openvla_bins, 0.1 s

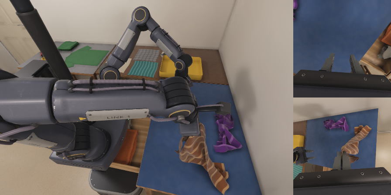R 162 86 464, 47 38 80, -3 91 -41, 2. L 193 -20 850, 5 70 72, -97 20 -13, 43. Base. Camera 1589, -5 -69 -72

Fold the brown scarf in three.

126 119 126 124 129 125 0 128 128 128 128 128 128 100 128 128 128
